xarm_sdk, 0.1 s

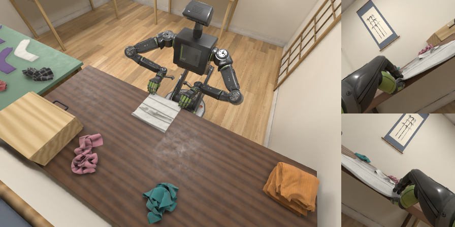R 429 -124 12, 80 11 -58, 58 8 81, 12, tips 16 20 125, 21 47 124, 4 48 125, -13 48 122, -28 50 109. L 427 103 13, 81 -11 -58, -57 8 -82, 7, tips 15 -26 124, 21 -47 124, 4 -49 125, -12 -47 121, -28 -50 109. Base. Camera 1064 328 886, -51 -24 -83, -48 87 5
right.set_servo_cartesian([428.5, -123.7, 12.4, 125.7, -0.1, 97.9])
right.set_gripper_position(110)
right.move_thumb(15.5, 19.9, 124.6)
right.move_index(21.2, 46.7, 124.1)
right.move_middle(4.1, 47.9, 124.9)
right.move_ring(-12.5, 47.9, 122.1)
right.move_little(-27.8, 49.9, 109.2)
left.set_servo_cartesian([427.2, 103.1, 13.4, -125.2, 0.0, -98.0])
left.set_gripper_position(66)
left.move_thumb(15.3, -25.5, 124.1)
left.move_index(21.0, -46.9, 124.5)
left.move_middle(4.1, -49.0, 124.6)
left.move_ring(-12.4, -47.5, 121.2)
left.move_little(-28.1, -49.8, 109.5)
base.move(0.0, 0.0, 0.0)

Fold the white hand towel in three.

right.set_servo_cartesian([428.6, -123.7, 12.4, 125.7, -0.1, 97.9])
right.set_gripper_position(0)
right.move_thumb(14.5, 30.9, 123.6)
right.move_index(21.2, 46.6, 125.1)
right.move_middle(4.1, 46.9, 124.9)
right.move_ring(-12.5, 47.0, 122.0)
right.move_little(-27.5, 49.2, 109.1)
left.set_servo_cartesian([427.3, 103.2, 13.3, -125.2, 0.0, -98.0])
left.set_gripper_position(0)
left.move_thumb(20.3, -68.5, 104.1)
left.move_index(18.0, -24.9, 112.5)
left.move_middle(5.1, -38.0, 118.6)
left.move_ring(-12.4, -47.2, 121.1)
left.move_little(-27.8, -48.7, 109.3)
